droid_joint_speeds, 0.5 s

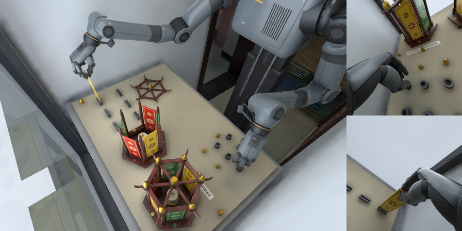R joints 39 18 11 69 17 -68 -7, 735 -361 203, 9 2 -100, 99 4 9, 0, tips 17 39 123, 24 53 124, 6 53 124, -13 41 59. L joints -21 17 -18 126 -15 -73 45, 422 274 86, -1 -1 -100, -90 -43 1, 13, tips 16 -32 123, 25 -62 124, 6 -62 125, -13 -40 66. Torso joints 749. Base. Camera 827 353 748, -39 -47 -79, -80 60 4

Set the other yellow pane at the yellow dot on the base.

[0.04, 0.06, 0.01, 0.12, 0.48, -0.27, -0.55, 1.00, 0.000, 0.000, 0.000, 0.000, 0.000, 0.000, 0.000, 0.000, 0.000, 0.000, 0.002, -0.003, 0.00, 0.00, 0.00, 0.00, 0.00, 0.00, 0.00, 0.86, 0.000, 0.000, 0.000, 0.000, 0.000, 0.000, 0.000, 0.000, 0.000, 0.000, 0.000, 0.000, 0.000, 0.000, 0.000, 0.000]
